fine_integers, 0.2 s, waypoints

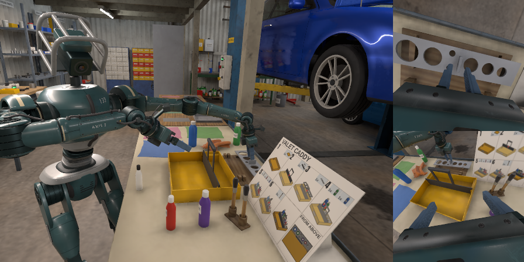R 469 149 270, 18 79 -58, 98 -22 0, 110. L 530 650 75, 14 16 -98, 75 -66 0, 28. Base. Camera 1032 -444 588, -60 74 -31, 77 64 4
46934,14871,26982,-18527,-14885,-9568,11000,52952,64956,7525,-27661,-12541,-2995,2793,0,0,0

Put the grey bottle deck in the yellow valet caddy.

46937,14875,26982,-18524,-14892,-9570,11000,53263,65328,5762,-27772,-12472,-3022,2793,5,-2,1
